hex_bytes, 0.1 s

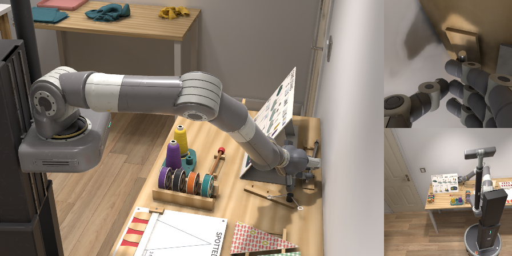R 413 946 1358, 68 53 51, -73 46 50, 0, tips 0 -10 176, 30 5 177, 0 10 179, -30 9 177. Base. Camera 1010, 1 51 86, 100 -1 0

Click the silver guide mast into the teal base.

7F07F47F6800800800FFF800800800800800800800800800800800800800800800
